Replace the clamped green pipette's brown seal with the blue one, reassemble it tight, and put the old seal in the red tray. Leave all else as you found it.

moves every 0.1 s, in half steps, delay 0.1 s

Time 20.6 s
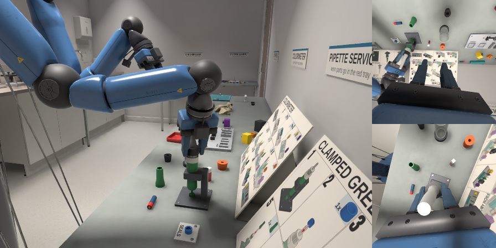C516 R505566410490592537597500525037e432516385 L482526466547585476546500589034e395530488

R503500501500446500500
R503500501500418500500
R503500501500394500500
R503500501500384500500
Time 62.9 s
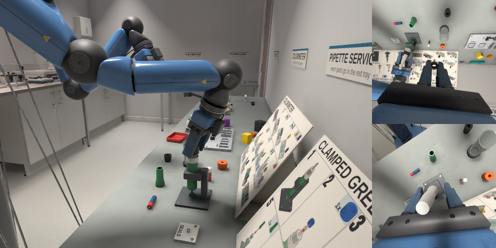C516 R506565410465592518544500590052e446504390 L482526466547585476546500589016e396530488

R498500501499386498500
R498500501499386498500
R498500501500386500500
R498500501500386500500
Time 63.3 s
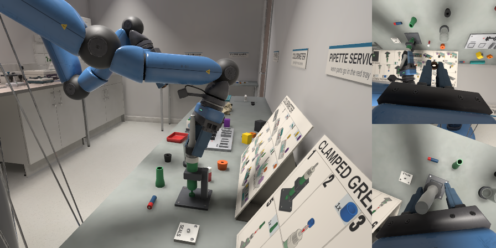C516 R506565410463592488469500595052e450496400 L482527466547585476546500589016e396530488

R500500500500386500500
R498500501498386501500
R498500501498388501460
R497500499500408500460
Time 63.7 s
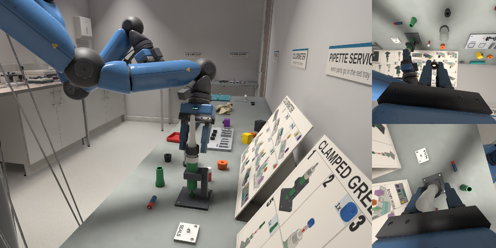C516 R505565411490592462404501527052e438508405 L482526466547585476546500589016e396530488

R497500499500432500460
R500500500498462501460
R498500501499488503463
hold
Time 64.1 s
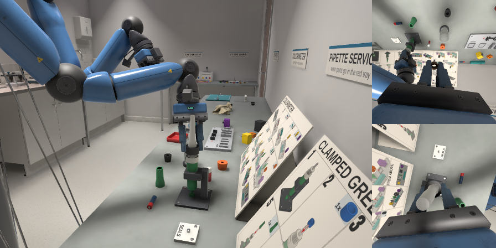C516 R505565411507592461401501484036e427517403 L482526466547585476546500589016e396530488

hold
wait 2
R499500498501526502500
R499500498500554500500
R499500498500582500500
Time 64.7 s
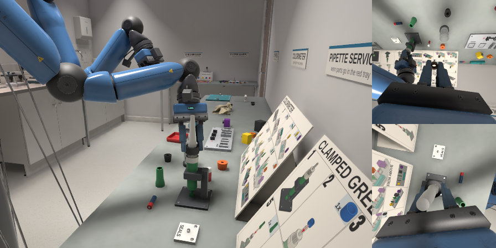C516 R505565411504592461400501492036e429515404 L482526466547585476546500589016e396530488

R500500500501604502500
R497500499500614500500
R497500499500614500500
R496500499500616500500
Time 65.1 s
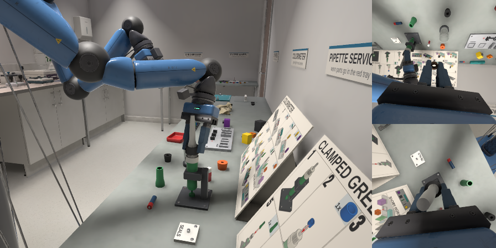C516 R506565411477592469421501561036e444502405 L482526466547585476546500589016e396530488

R496500499500616500500
R496500499502614499500
R494500502500616500500
R494500502500616500500
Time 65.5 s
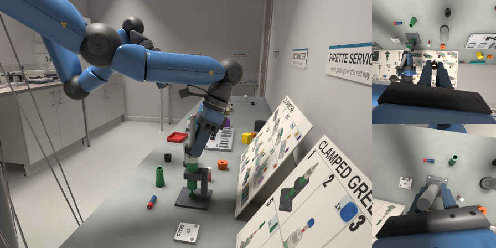C516 R506565410461592499498500600036e451495397 L482527466547585476546500589016e396530488

R495500504501614497500
R495500504499614498500
R495500504499614498500
R495500506499614498500
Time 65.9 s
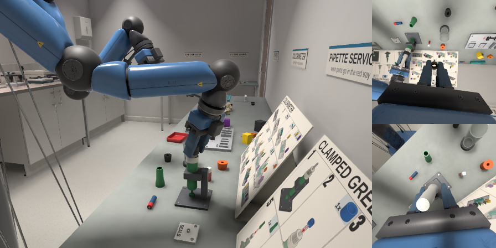C516 R506565409475592529577500564036e441509387 L482526465547585476546500589016e396530488

R495500506499616498500
R496500508499616498500
R498500507499614498500
R499500509499612498500
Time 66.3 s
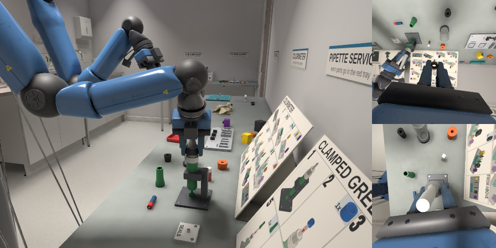C516 R505565409507592538598500481036e422523385 L482526466547585476546500589016e396530488

R500500508499608498500
R500500506501588497500
R502500506501564497516
R502500506499532498500
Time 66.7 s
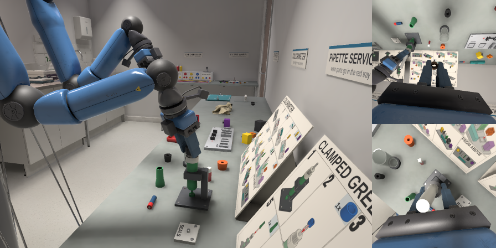C516 R505565410532592521555500416036e409528387 L482526466547585476546500589016e396530488

R502500506499502498500
R503498501499474498500
R501496497499450498500
R499498498500424500500
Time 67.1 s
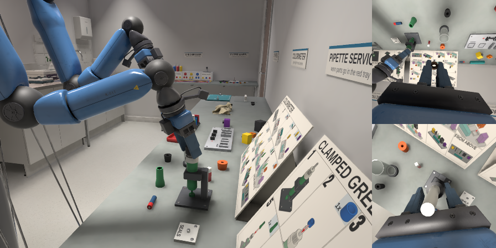C516 R505566411534592519550500413052e408529388 L482526466547585476546500589016e396530488

R500500500500402500500
R502498499500392500500
R502498499500388500500
R502500499500386500500
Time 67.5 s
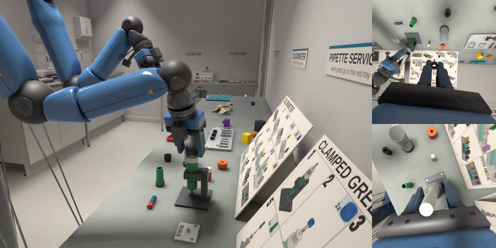C516 R505566410514592536594500466052e418524385 L482526466547585476546500589016e396530488

R500500500500384500500
R499498503500384500500
R500498500500386500500
R500498500500386500500
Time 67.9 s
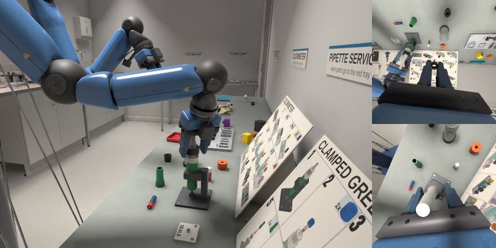C516 R506566410480592533586500551052e437512386 L482526466547585476546500589016e396530488

R499498503498386501500
R499498503498386501500
R500500500500386500500
R498500501500384500500
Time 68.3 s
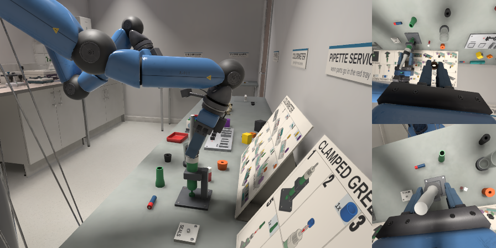C516 R506565411461592506516500599052e451497395 L482526466547585476546500589016e396530488

R498498501500384500500
R498498501500386500500
R498500501500386500500
R497502499500386500500
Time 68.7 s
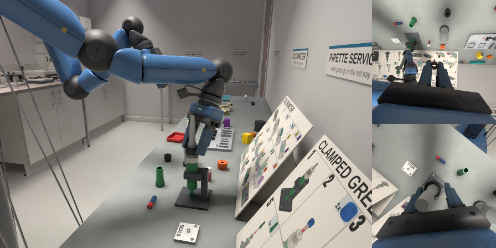C516 R506565411471592474433500574052e447499404 L482526466547585476546500589016e396530488

R497502499500388500460
R497500499500406500460
R498500501498430501460
R500500500498460501500
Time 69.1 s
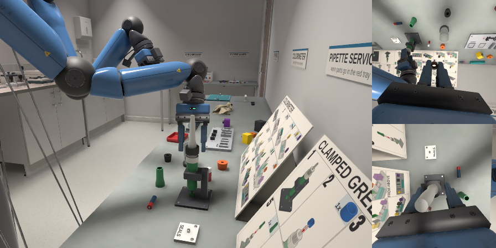C516 R505565411500592461400501502052e431514404 L482526466547585476546500589016e396530488

R502500499500486500460
R499500498500498500490
R499500498501500502490
R499500498501500502490
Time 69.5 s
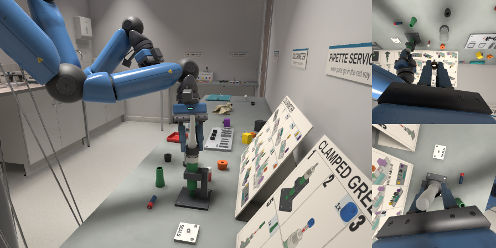C516 R505565411507592461401501484037e427517403 L482526466547585476546500589016e396530488

hold
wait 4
R499500498500526500500
R499500498500554500500
R499500498500582500500
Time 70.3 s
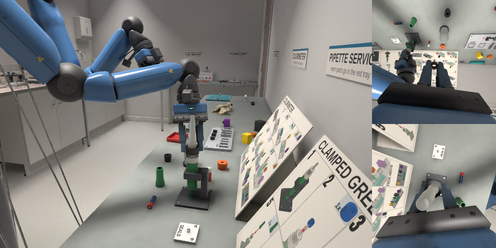C516 R505565411506592461401501486037e429516404 L482526466547585476546500589016e396530488

R499500498500606500500
R499500498502614499500
R497500499502616499500
R496500499500616500500
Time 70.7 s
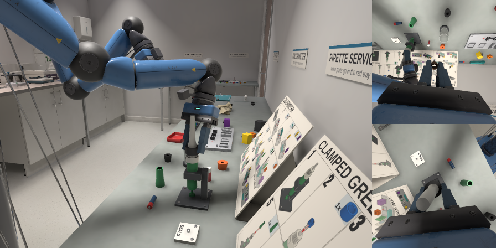C516 R506565411477592469421501561037e444502404 L482527466547585476546500589016e396530488

R496500499500614500500
R494500500500614500500
R494502500500616500500
R494502502502616499500
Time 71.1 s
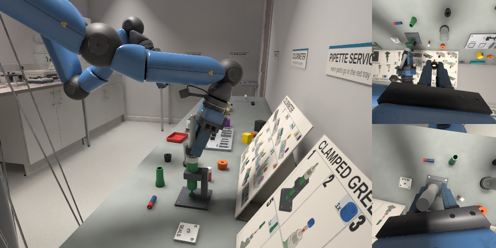C516 R506566410461592499498501600037e452495397 L482527466547585476546500589016e396530488

R494502502500614500500
R495502504500614500500
R495502506499614498500
R495502506499614498500
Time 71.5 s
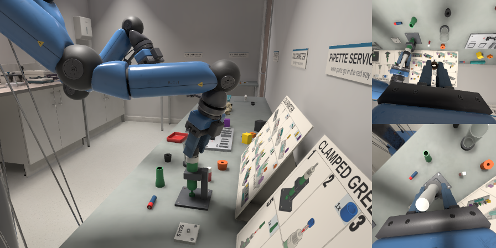C516 R506566409475592529577500564037e441509387 L482526466547585476546500589016e396530488

R496502508501616497500
R496502508499616498500
R498502507499614498500
R499502509499612498500
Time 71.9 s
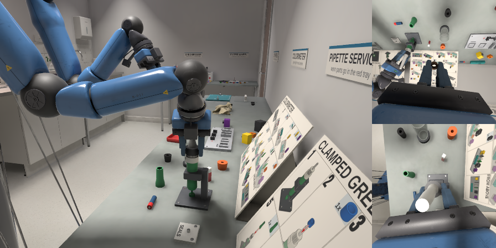C516 R505566409507592538598500481037e422523385 L482526466547585476546500589016e396530488

R500502508499608498500
R500502508501588497500
R502500506499564498515
R502500506499532498500
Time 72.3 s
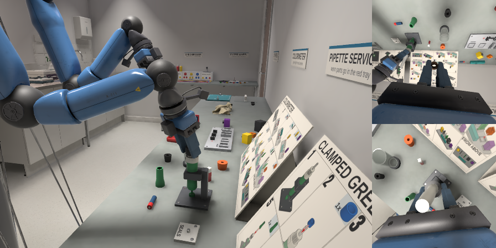C516 R505566410532592521555500416037e409528387 L482526466547585476546500589016e396530488

R502500506499502498500
R504500505499474498500
R503500503499450498500
R500498500499424498500
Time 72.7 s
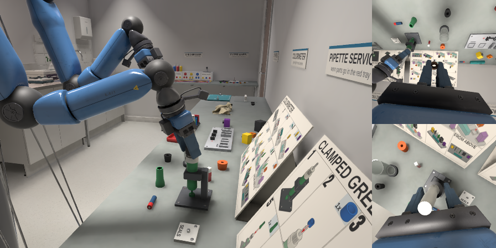C516 R505566410533592519550500413052e408529388 L482526466547585476546500589016e396530488

R499500498500402500500
R501498497500390500500
R502498499500386500500
R501500502500386500500
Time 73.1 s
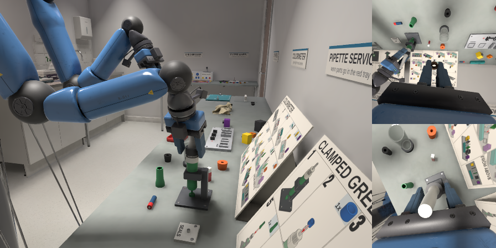C516 R505566410513592536594500466052e419524385 L482526466547585476546500589016e396530488

R501498502500386500500
R501498502500386500500
R500498500500386500500
R500498500500386500500
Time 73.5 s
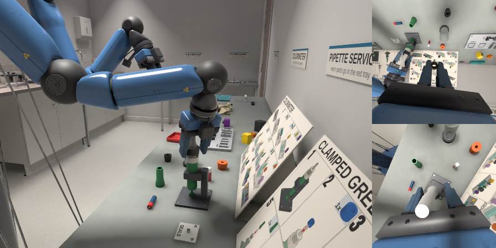C516 R506566410480592533586500551052e437512386 L482526466547585476546500589016e396530488

R500498500500386500500
R498500501500386500500
R498500501500386500500
R498500501499386498500
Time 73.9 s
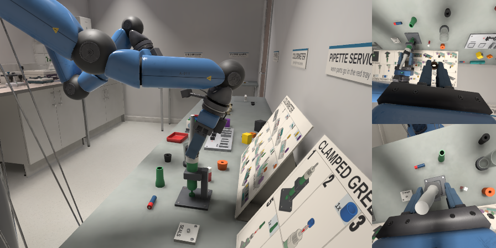C516 R506566410461592506516500599052e451497395 L482526466547585476546500589016e396530488

R498500501499386498500
R498500501498386501500
R498500501498386501500
R498500501500386500500
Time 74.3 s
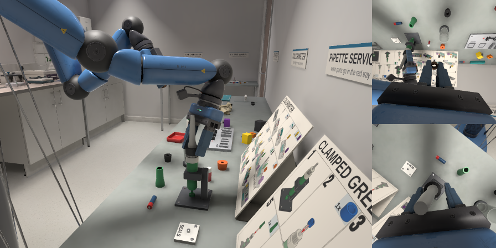C516 R506566411471592474434501575052e447499404 L482526466547585476546500589016e396530488

R497500499501386502500
R499500498500386500500
R497500499500386500500
R497500499498386501500
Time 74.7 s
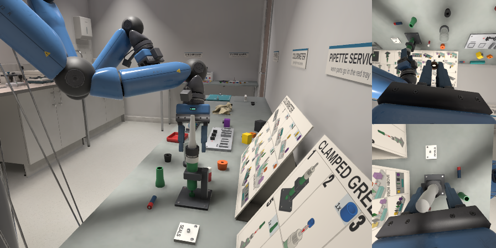C516 R506566411502592461400501497052e430515404 L482526466547585476546500589016e396530488

R500500500498388501460
R500500500500404500460
R499500498500430500460
R500502500498460501500
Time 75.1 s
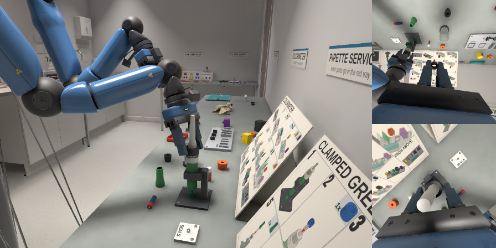C516 R505566411530592475434501425052e414525397 L482526466547585476546500589016e396530488

hold
R501500502500498500461
hold
hold
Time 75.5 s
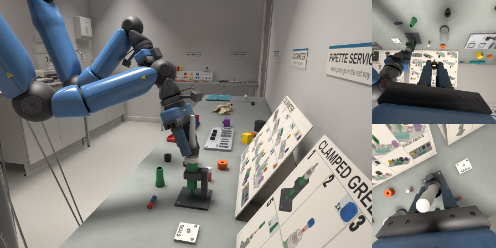C516 R505566410534592479449500414037e411527395 L482526466547585476546500589016e396530488

hold
R501500502500524500500
R503500501500554500500
R503500501502582499500
R503500501502604499500
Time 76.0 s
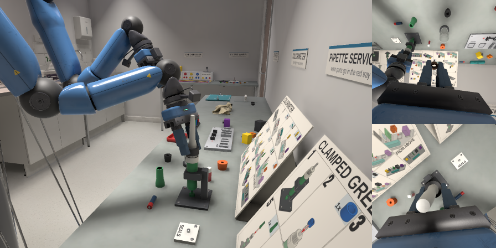C516 R505566410527592471427500432037e415525398 L482526466547585476546500589016e396530488

R503500501502614499500
R501500502502616499500
R500500500502616499500
R500500500501614497500
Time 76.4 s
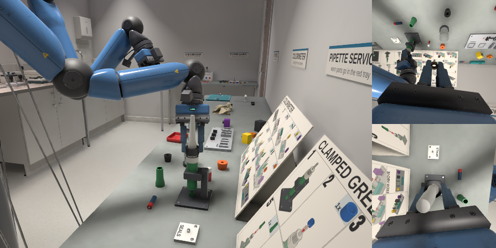C516 R506566411495592461401500512037e431514404 L482526466547585476546500589016e396530488

R500500500499614498500
R498500501499616498500
R498500501499616498500
R496500501499614498500
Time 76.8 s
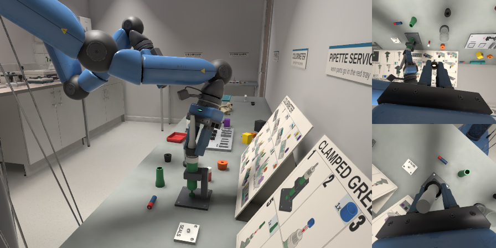C516 R506566410467592479446500584037e448498403 L482527466547585476546500589016e396530488

R496500501499614498500
R496500501499614498500
R496500501499614498500
R496500501500614500500
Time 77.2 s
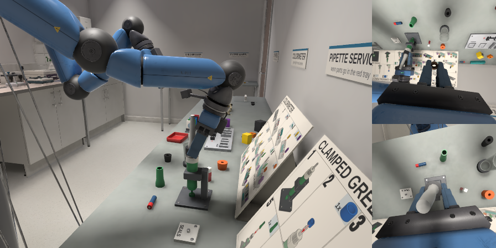C516 R506566410463592513531500595037e450498394 L482527466547585476546500589016e396530488

R495500504498616501500
R495500504498616501500
R495500506500614500500
R495500506500614500500
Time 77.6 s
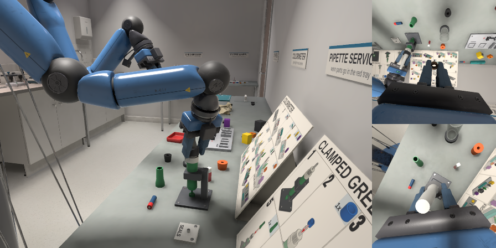C516 R506566409487592537594500535037e436513386 L482526466547585476546500589016e396530488

R496500508500614500500
R498500507500614500500
R498500507500614500500
R497500503500612500500
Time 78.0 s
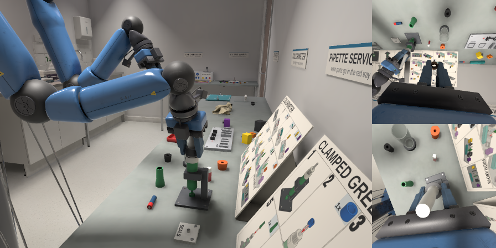C516 R505566410515592536592500461037e418525385 L482526466547585476546500589016e396530488

R496500501500594500500
R494500500499570498500
R496498501500540500500
hold
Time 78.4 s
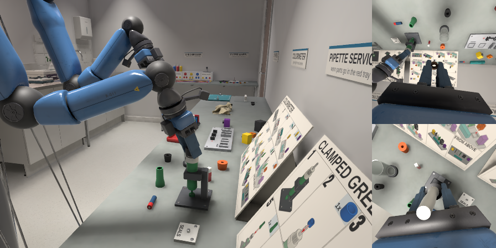C516 R506566410536592518545500411037e408529388 L482526466547585476546500589016e396530488

hold
hold
R492498500500506500515
hold
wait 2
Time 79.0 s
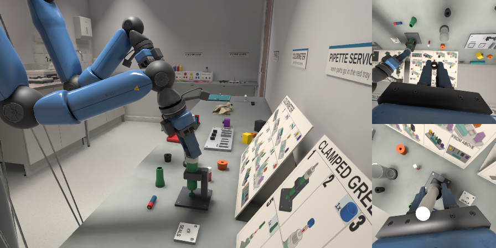C516 R506566410536592517542500409037e408529388 L482527466547585476546500589016e396530488

hold
hold
R497492499
R492478496
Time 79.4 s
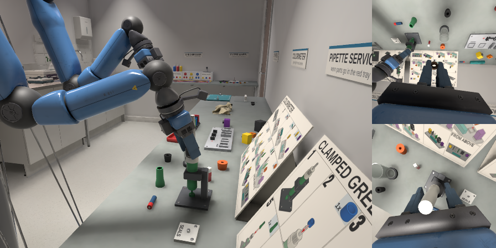C516 R505566410536592516541500409052e407529388 L482526466547585476546500589016e395530488

R484456490
R472430486
R464422486497494499500
R460438485492484496500
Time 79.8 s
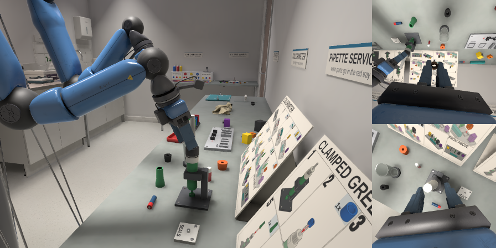C516 R501556409536592516540500409052e406529388 L482527466547585476546500589016e396530488

R458470486484466495500
R452506486474442491500
R451530490469426487500
R458538498466418485500
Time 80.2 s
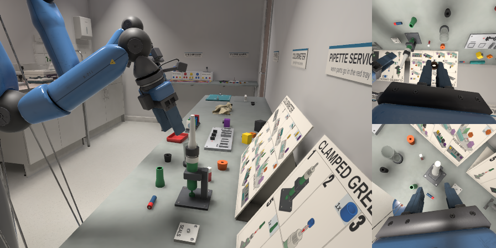C516 R492549405536592515563487423052e400531386 L482526466547585476546500589016e396530488

R468540512464414486500
R478538524464414486500
R486538528466414485497
R486538529467414487497
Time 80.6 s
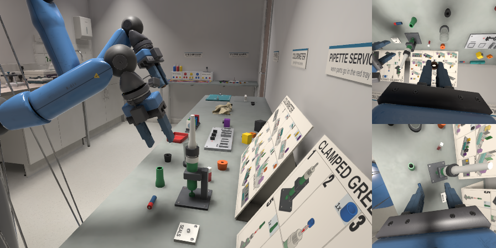C516 R484558408538592514592465483052e389533385 L482526466547585476546500589016e396530488

R486538529467414487500
R487538531466412485500
R488536529466414483500
R486536529466414483500
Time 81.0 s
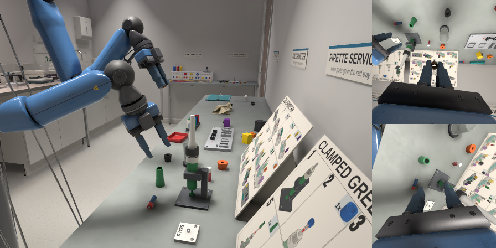C516 R481567414538591515576460552049e385534385 L482526466547585476546500589016e396530488

R487538531466414485500
R489536531466414485500
R488536529466414483500
R486538529466414483500
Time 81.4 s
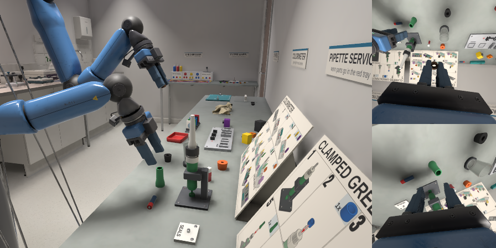C516 R479575421538591516521475594049e382534385 L482526466547585476546500589016e396530488

R487534525469424487500
R491522519478444490500
R495512512487466493500
R497506505495486497500
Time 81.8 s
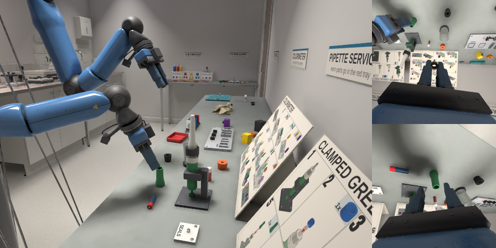C516 R476582427539591517465497594049e380534384 L482526466547585476546500589016e396530488

hold
R500498500500500500500
R500498500
R503504501
